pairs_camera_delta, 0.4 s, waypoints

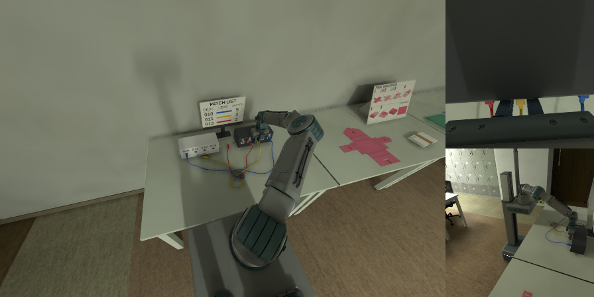R 240 -49 1051, -2 62 79, 97 -19 18, 19. Base. Camera 812, 0 -65 -76

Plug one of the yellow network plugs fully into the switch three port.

position x=+2 y=+7 z=-3 rotation rx=+2.5 ry=-0.1 rz=+0.7 | base forward=+0 left=+0 turn_left=+0.0
